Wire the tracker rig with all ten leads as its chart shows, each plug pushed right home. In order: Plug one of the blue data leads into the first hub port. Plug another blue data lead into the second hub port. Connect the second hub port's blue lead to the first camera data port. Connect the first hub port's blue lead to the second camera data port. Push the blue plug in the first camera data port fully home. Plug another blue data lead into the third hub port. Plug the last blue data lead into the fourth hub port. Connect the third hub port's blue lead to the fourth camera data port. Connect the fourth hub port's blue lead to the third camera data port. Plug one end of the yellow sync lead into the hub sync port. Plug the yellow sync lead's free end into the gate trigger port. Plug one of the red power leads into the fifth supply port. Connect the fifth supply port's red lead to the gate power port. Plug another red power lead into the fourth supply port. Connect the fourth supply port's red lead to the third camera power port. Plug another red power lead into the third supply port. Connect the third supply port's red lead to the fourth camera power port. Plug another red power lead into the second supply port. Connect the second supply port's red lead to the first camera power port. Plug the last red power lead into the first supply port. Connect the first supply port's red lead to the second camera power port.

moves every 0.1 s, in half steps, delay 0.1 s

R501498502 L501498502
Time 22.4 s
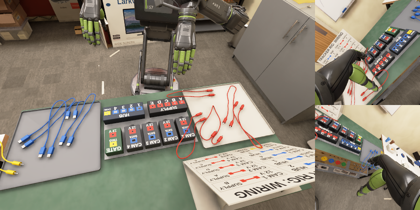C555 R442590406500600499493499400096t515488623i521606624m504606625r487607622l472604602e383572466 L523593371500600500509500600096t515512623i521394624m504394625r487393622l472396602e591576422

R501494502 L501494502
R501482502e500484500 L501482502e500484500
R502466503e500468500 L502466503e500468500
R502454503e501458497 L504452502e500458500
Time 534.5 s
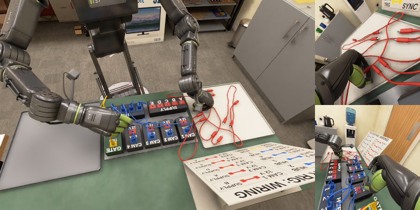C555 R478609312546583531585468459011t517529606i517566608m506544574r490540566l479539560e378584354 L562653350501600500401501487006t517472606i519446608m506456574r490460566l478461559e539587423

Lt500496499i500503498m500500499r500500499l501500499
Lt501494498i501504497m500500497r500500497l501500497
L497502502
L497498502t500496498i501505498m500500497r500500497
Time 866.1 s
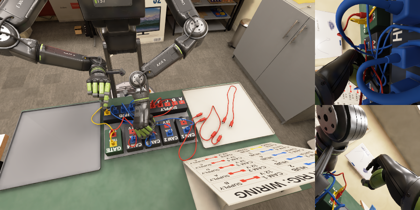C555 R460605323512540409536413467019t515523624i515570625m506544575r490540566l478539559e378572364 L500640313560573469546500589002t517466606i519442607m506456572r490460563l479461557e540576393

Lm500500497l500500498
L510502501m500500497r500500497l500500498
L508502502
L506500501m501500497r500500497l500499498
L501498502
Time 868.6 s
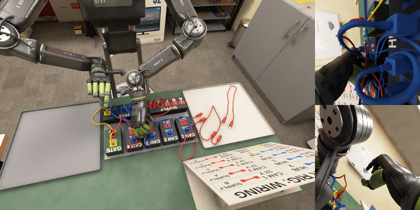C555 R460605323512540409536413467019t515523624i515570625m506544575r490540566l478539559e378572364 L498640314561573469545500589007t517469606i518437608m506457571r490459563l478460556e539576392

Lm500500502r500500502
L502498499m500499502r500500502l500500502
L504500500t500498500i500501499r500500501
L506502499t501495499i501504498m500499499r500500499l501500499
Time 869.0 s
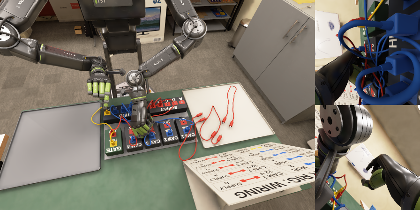C555 R460605323512540409536413467019t515523624i515570625m506544575r490540566l478539559e378572364 L498640314561573469546500589009t517471606i518435608m506457573r490460566l478460559e539576392

L506502499t501493498i501507498m500500497r500500497l501500497
L504500500
Lm500500497r500500497l501500498
Lt501499500i500501500m500500497r500500497l501499498
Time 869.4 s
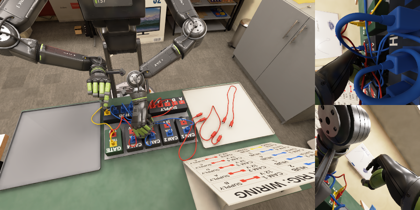C555 R460605323512540409536413467019t515523624i515570625m506544575r490540566l478539559e378572364 L499640314561573469546500589002t517466605i518441606m506457571r490460563l479460556e539576392

Lt500502501i499498501m500500497l500500498
Lt500501501m500500499r500499498l500500499
Li500499501m500500502r500500501l500500501
Lm500500503r500500502l500500502
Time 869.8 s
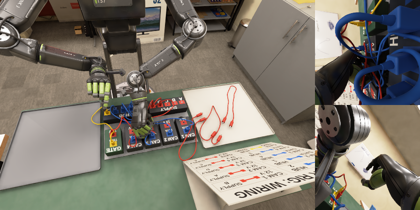C555 R460606323512540409536413467019t515523624i515570625m506544575r490540566l478539559e378572364 L499640314561573469546500589003t517466605i518439607m506457568r490459561l479460554e539576392

Lt500499500i500502499m500500503r500500503l500500503
Lt501495499i501505498m500500501r500500501l500500501
Lt501492497i501508496m500500498r500499498l500500498
Lt501492497m500500497
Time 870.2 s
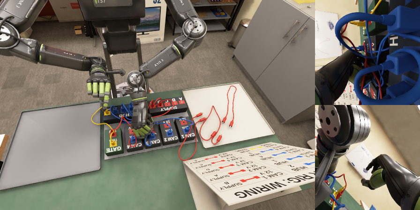C555 R460605323512540409536413467019t515523624i515570625m506544575r490540566l478539559e378572364 L499640314561573469546500589002t517465605i518441607m506457571r490459563l479460557e539576392

Lt501492497i501507497m500500497r500500497l501499498
Lm500500497r499500497l501499498
Lt500499501i500501501m500500497l500499498
Lt500502503i500500504m500500507r500501506l500502506
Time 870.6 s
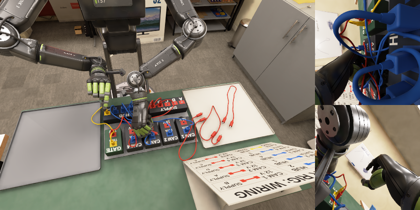C555 R460606323512540409536413467019t515523624i515570625m506544575r490540566l478539559e378572364 L499640313561573469545500589000t518459603i519447604m507457567r490459560l479459554e539576392

Lt500500503i500501503
Lt500498502i500502502
Lt500496501i500504500
L499498503t500496500i501505499
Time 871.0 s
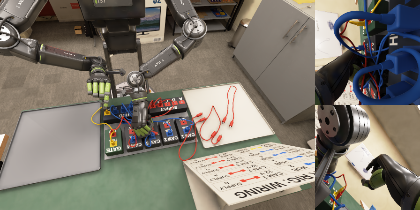C555 R460605323512540409536413467019t515523624i515570625m506544575r490540566l478539559e378572364 L499640314561573469546500589000t518459607i519447608m507457574r490460566l479461560e539576392

Lt500495499
L498496501t500494499
L498494501t501496497i500504497l500499499
L498488501t502492494i501508494m500500497r500500497l500500498
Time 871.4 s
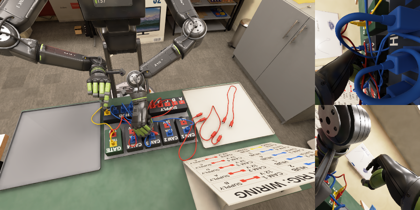C555 R460605323512540409536413467019t515523624i515570625m506544575r490540566l478539559e378572364 L499640314561573469545500589000t517458608i520448609m507457574r490460566l479461560e539576392

L499480503i501509494l501500497
L498472504t501494496i501506496m500500497r500500497l501500497
L496470505m500500497r500500497
L496476505m500500497r500500497l501500497
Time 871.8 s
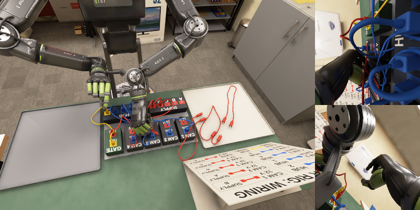C555 R460605323512540409536413467019t515523624i515570625m506544575r490540566l478539559e378572364 L498635314561573469545500589000t518458607i520448608m507457571r490460563l479461557e540574392

L498482504t501494497m500500497r500500497
L498488501m500500497r500500497l500500498
Lm500500497l500499498
Lm500500497r499499498
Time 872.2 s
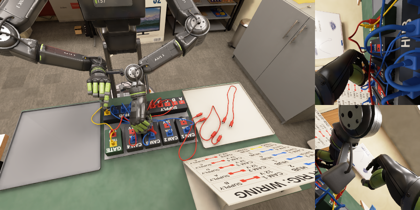C555 R460605323512540409536413467019t515523624i515570625m506544575r490540566l478539559e378572364 L498632314561573469545500589000t517458607i520448608m507457567r491460559l479461554e540573392

Lt501493496i500507496
Lt501492496m500499498r500499499l500499499
Lt501493496r500499499
L499498503t501494497i501505497m500499499l500499499
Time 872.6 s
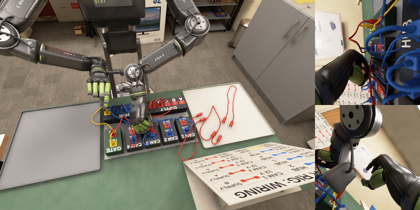C555 R460605323512540409536413467019t515523624i515570625m506544575r490540566l478539559e378572364 L498632314561573469545500589000t517458607i519449608m507456564r490459558l479459552e540573392

Lr500499499
Lr500499499
L499498503
hold
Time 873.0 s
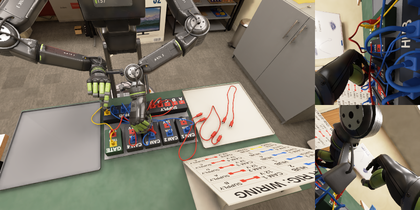C555 R460605323512540409536413467019t515523624i515570625m506544575r490540566l478539559e378572364 L498632314561573469545500589000t516458607i519449608m507455563r490458557l478459552e540573392

hold
hold
L499492503
L499484503
L501472502e504484495
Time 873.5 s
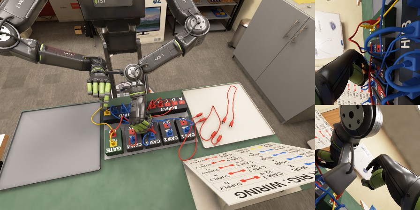C555 R460606323512540409536413467019t515523624i515570625m506544575r490540566l478539559e378572364 L497632314561573469546500589000t516458607i519448608m507455563r490458556l478459552e540572392

L504464502500498500500e506476494
L506456501500494500500
L507454503500490500500
L509452504500486500500
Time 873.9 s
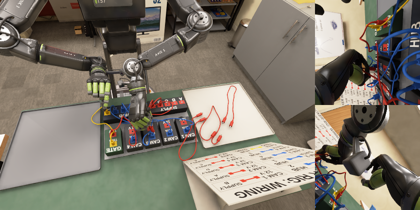C555 R460605323512540409536413467019t515523624i515570625m506544575r490540566l478539559e378572364 L498624314562573471543500590000t516458607i519448608m507455563r490458556l479459552e542567391

L509456504500484500500
L508464502500488500500
L506476501500492500500
L504488502
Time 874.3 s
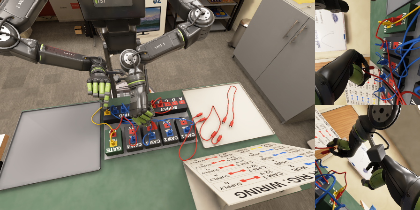C555 R460605323512540409536413467019t515523624i515570625m506544575r490540566l478539559e378572364 L500616315564573476535500594000t516458607i519448608m507455563r490458556l479459552e541565390

L501494502500498500500
hold
hold
hold
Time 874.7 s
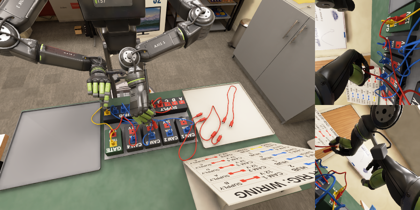C555 R460606323512540409536413467019t515523624i515570625m506544575r490540566l478539559e378572364 L500615315564573478533500595000t516458607i519448608m507455563r490458556l478459552e541564389

L512500509
L527500516500498500500
L545498524500496500500e538494519
L559498531500494500500e550492528
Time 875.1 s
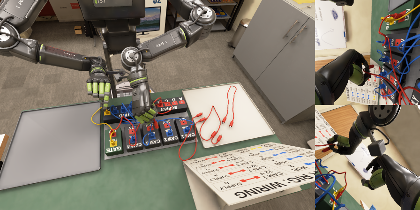C555 R460606323512540409536413467019t515523624i515570625m506544575r490540566l478539559e378572364 L504615317565573478532500595000t516458607i519448608m507455563r490458556l479459552e546564392

L569498535500494500500i501506497e554496535
L570500537500494500500e554494537
L570500537500494500500
L570498534500494500500
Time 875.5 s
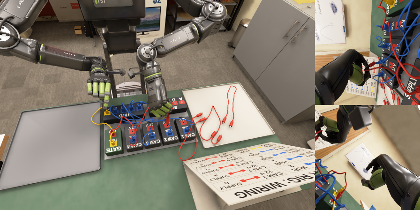C555 R460605323512540409536413467019t515523624i515570625m506544575r490540566l478539559e378572364 L517615323565573481528500596000t516458607i519448608m507455563r490458556l479459552e555563398

L569498535500494500500
L570500537500494500500t502493496i501507496r499499500
L570500537500494500500t503492495i502508495e544488548
L569500535500494500500t502493496i501507496r500499499l500499499
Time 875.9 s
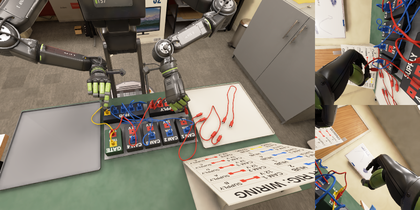C555 R460605323512540409536413467019t515523624i515570625m506544575r490540566l478539559e378572364 L533616331566573483524500597000t516458607i519448608m507455563r490458556l478459552e566562409

L569498535500494500500t502494497i501505497
L569498535500494500500i501506496
L567500536502494499500i501505497
L567500536501494497500r500500501l500501501
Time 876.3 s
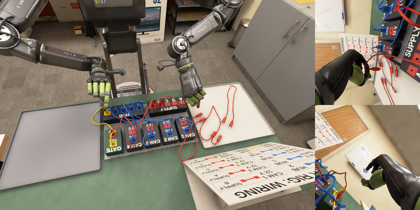C555 R460605323512540409536413467019t515523624i515570625m506544575r490540566l478539559e378572364 L550616340567573487519500598000t516458607i519449608m507455563r490457556l478458551e577560424

L566504534499492498500e522490547
L562510532500492500500e520486544
L556518529500492500500
L552528527500490500500
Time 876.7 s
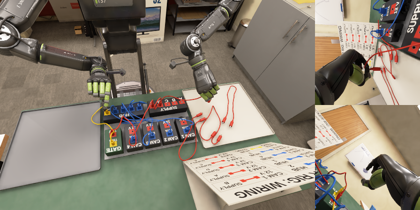C555 R460605323512540409536413467019t515523624i515570625m506544575r490540566l478539559e378572364 L564618347568573491514500599000t516458607i519448608m507455563r490457557l478459552e581558434

L549534526500490500500
L546536525500492500500
L548536524500490500500
L546534525500490500500
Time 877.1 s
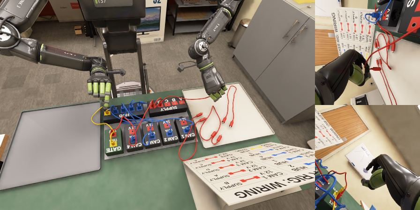C555 R460605323512540409536413467019t515523624i515570625m506544575r490540566l478539559e378572364 L575626353568573495507500600000t516458607i519448608m507455563r490457557l478459552e582559440

L546534525500490500500
L545534524499492498500
L540536522499492498500
L528534518500494500500
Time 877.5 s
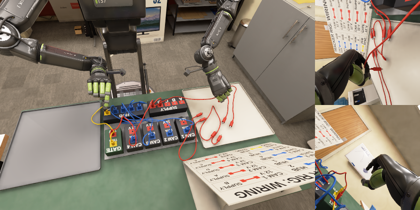C555 R460605323512540409536413467019t515523624i515570625m506544575r490540566l478539559e378572364 L585633357568573500500500600000t516458607i519448608m507455563r490457557l478459552e583561443

L512530512500496500500
L499530506
L490528504
L485522502t502493496i501507496
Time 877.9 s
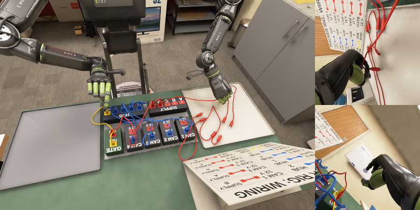C555 R460605323512540409536413467019t515523624i515570625m506544575r490540566l478539559e378572364 L589641360568573502497500600000t516458607i519448608m507455563r490457557l478459552e582563443

L480518503t502492495r499500499e494508483
L480518503t502491495i502508495l501499499
L479516501t502490494i502509494
L480516503i502510494
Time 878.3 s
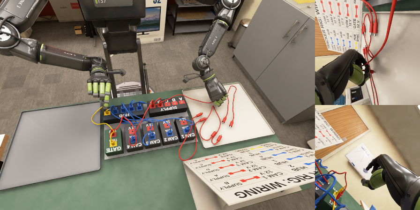C555 R460605323512540409536413467019t515523624i515570625m506544575r490540566l478539559e378572364 L585647360568573502497500600000t516458607i519449608m507455563r490457556l478458551e581566439

L485510502t502489493i502510493
L488504500t503489493m500500499
L493500500
hold
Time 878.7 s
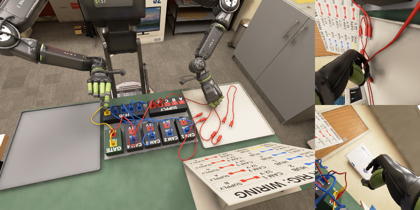C555 R460605323512540409536413467019t515523624i515570625m506544575r490540566l478539559e378572364 L582649360568573502497500600000t516458607i520449608m507455563r489457556l478458551e580568438

hold
hold
hold
L498496501
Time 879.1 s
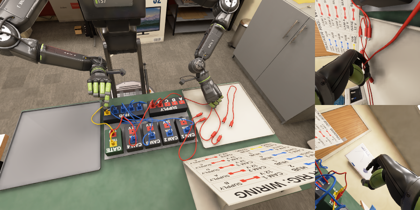C555 R460605323512540409536413467019t515523624i515570625m506544575r490540566l478539559e378572364 L582649360568573502497500600000t516458607i520449608m507455562r489457556l478458551e580568438

hold
hold
L498496501
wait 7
L495498503
L491498505
L485500509
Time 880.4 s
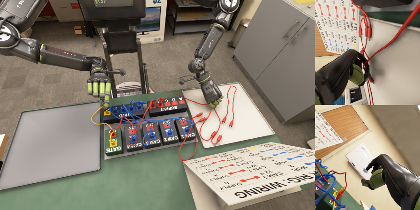C555 R460605323512540409536413467019t515523624i515570625m506544575r490540566l478539559e378572364 L582649360568573502497500600000t516458607i520449608m507455562r489457556l478458551e580568438

L482500513
L480500517
L480500517
L479502515
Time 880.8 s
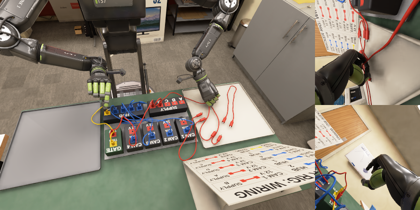C555 R460605323512540409536413467019t515523624i515570625m506544575r490540566l478539559e378572364 L578650363568573502497500600000t516458607i520449608m507455562r489457556l478458551e580568438

L481502514
L484500512
L491498508
L495498503
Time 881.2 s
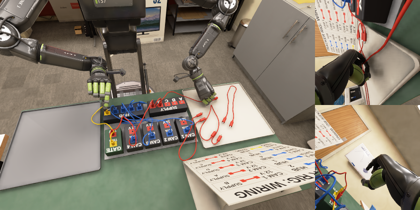C555 R460605323512540409536413467019t515523624i515570625m506544575r490540566l478539559e378572364 L575650366568573502497500600000t516458607i520449608m507455562r489457556l478458551e580569439

hold
hold
hold
Lt502490494
Lt502496496i501503496m500500503r500501502l501501502
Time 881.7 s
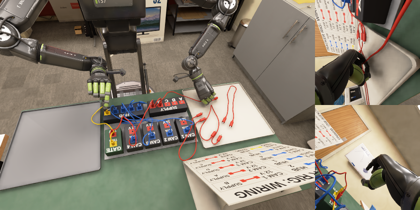C555 R460605323512540409536413467019t515523624i515570625m506544575r490540566l478539559e378572364 L574651366568573502497500600000t516458607i520449608m507455562r489457556l478458551e580569439

Lt501507500i499492499m500501508r500502506l501502505
Lt500515500i498485500m500500508r501503507l501503506
Lt500515501i498486501m500500506r500502507l501502506
Li498491501m499500505l500501504
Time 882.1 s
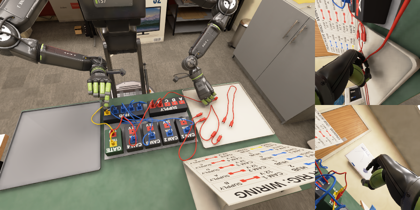C555 R460605323512540409536413467019t515523624i515570625m506544575r490540566l478539559e378572364 L574651366568573502497500600000t517463606i519442607m507456569r490459561l479460555e580569439

Lr500500502l500500502
Lt500501500r500500502l500500501
Lm500500501
hold
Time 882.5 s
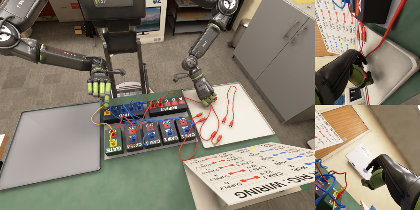C555 R460605323512540409536413467019t515523624i515570625m506544575r490540566l478539559e378572364 L574651366568573502497500600014t517473607i518433608m506456574r490460566l479461559e580569439

hold
hold
hold
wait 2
L497494502
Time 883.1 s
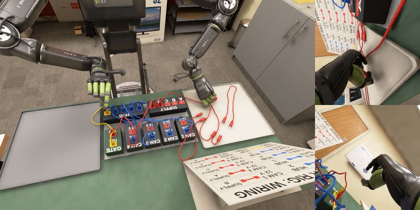C555 R460605323512540409536413467019t515523624i515570625m506544575r490540566l478539559e378572364 L574651366568573502497500600014t517473607i518433608m506456574r490460566l479461559e580569439

L497492502
L498486501
L498480501
L498474501
